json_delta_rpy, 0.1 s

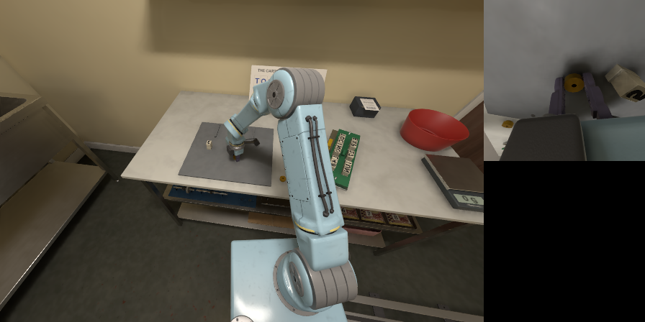R 542 186 821, 0 1 -100, 89 45 0, 26. Base. Camera 16 182 1450, 63 -2 -78, -4 -100 0

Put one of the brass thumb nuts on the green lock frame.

{"arm": {"grip": 0.00}}
